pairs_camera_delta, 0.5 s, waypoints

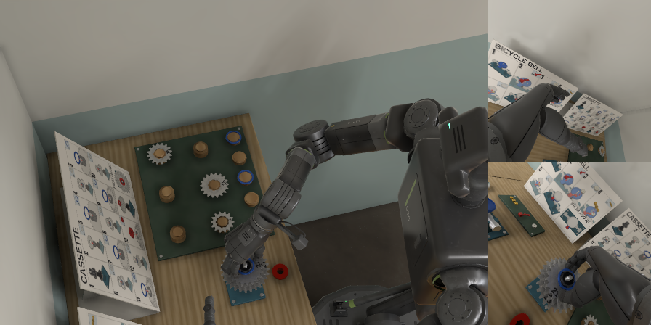R 3 246 1699, 0 54 84, -83 47 -31, 42, tips 15 17 124, 24 75 126, 6 75 125, -10 41 63, -21 39 57. L -111 296 1329, -35 -57 74, 80 -60 -8, 96, tips 15 12 123, 21 -106 124, 4 -106 125, -13 -107 122, -28 -104 102. Base. Camera 1703, 1 -52 -85

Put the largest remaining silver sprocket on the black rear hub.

R: position x=+0 y=+0 z=+0 grip=+9 thumb thumb_x=+0 thumb_y=-4 thumb_z=+0 index index_x=+0 index_y=+5 index_z=+0 middle middle_x=+0 middle_y=+5 middle_z=+0 ring ring_x=+0 ring_y=+0 ring_z=+1 little little_x=+0 little_y=+0 little_z=+1 | L: position x=+0 y=+0 z=+0 rotation rx=-0.1 ry=-0.1 rz=+0.0 | base forward=+0 left=+0 turn_left=+0.0
